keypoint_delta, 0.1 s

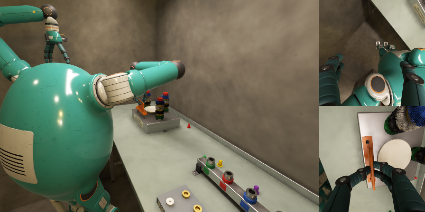R -113 325 996, 12 99 8, 89 -14 43, 0, tips 0 -9 145, 12 7 146, -12 8 146. L -562 62 891, 0 100 0, 94 0 -35, 126, tips 0 75 145, 12 -74 147, -12 -74 147. Base. Camera 489, 1 33 94, 100 -3 0

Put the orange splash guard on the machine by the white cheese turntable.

R500500500t500521489i500480489m500484492 B500500500
